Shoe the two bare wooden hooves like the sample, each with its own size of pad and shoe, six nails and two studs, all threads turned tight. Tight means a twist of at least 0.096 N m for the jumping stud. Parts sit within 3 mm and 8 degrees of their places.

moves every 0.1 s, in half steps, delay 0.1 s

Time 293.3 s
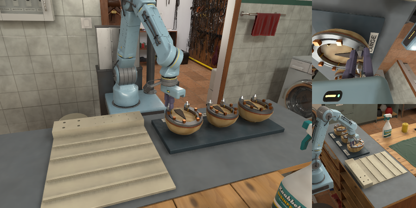C526 R515595441503600501458500591017e477495493

R506512502504606502500
R506512500504606502500
R506512498504608502500
R506512498504608502500e530506503
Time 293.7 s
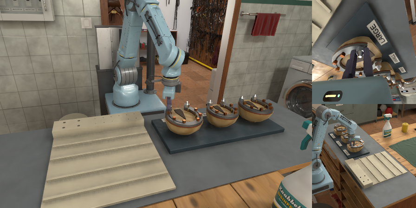C526 R517595441503600501536498593017e480495494

R506512496504604504500
R504512494504606504500
R504512494504610502500
R502512492502610502500
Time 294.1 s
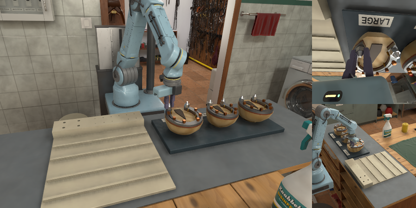C526 R518595440502600501592498539017e485496496

R500512492502612502500
R498512492502610500500
R496512492502610500500
R494512492504614500500
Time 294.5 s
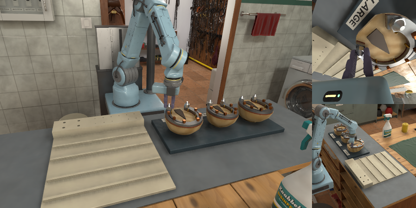C526 R518595438502600501591498458017e490497497

R494512494504612502500
R492512496502610502500
R492512496502610502500
R490510498502612502500
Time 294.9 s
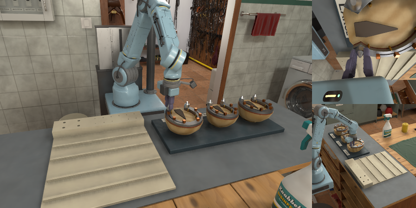C526 R517596437502600502529501404017e495498499

R490510500500612502500
R490510502500602502500
R492510502502578502500
R494510502502554502500e528510509
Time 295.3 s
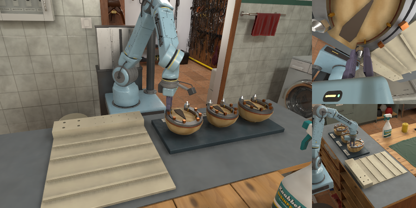C526 R516596437503600501459502409017e499499502

R496510502500534502500e522508507
R496510502500522502500
hold
hold
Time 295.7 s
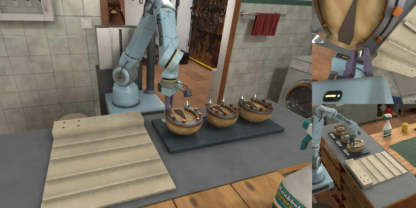C526 R515596437503600501445502417017e502500503

R498510500502500502500
R500508500
R500506500500500502500
R500502500500500500510
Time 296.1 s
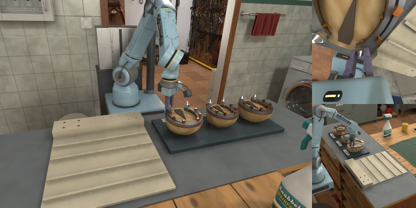C526 R515596437502600502445502417017e502500503

R500500500500500500509
hold
hold
hold
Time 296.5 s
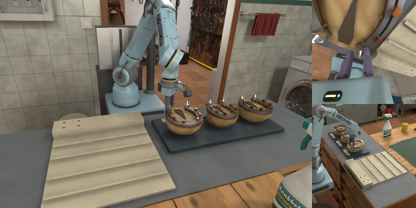C526 R515596437502600501445502417026e502500503

R498498498
R496492496
R498480496
R500468498
R500458500
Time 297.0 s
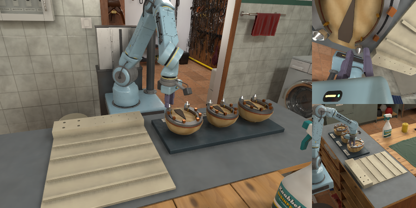C526 R515591436502600502445502417026e500499504

R498448502
R496434506
R495422512
R487418523
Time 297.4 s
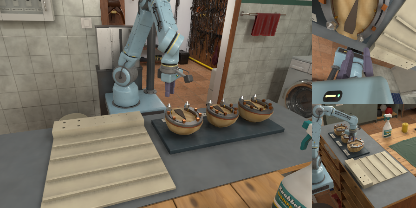C526 R514577438502600502445503417026e492495509

R480422535
R476434541
R476446541
R482460535
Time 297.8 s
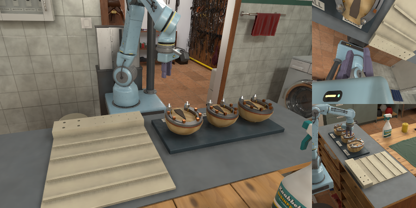C526 R509562446502600502445503416026e474490516

R487472525
R494488510
hold
hold
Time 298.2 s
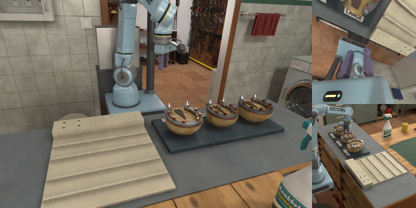C526 R507559449502600502445503416026e468489517

hold
hold
hold
hold
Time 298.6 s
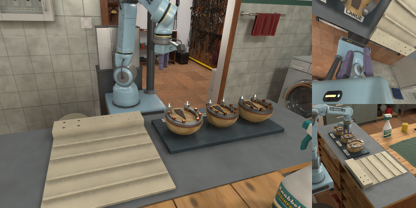C526 R507559449502600502445503416026e468489517

hold
hold
hold
hold
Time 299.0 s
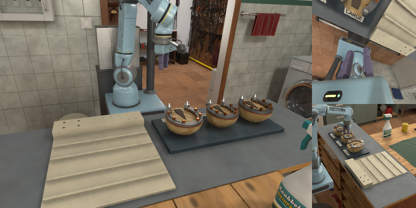C526 R507559449502600502445503416026e468489517

done
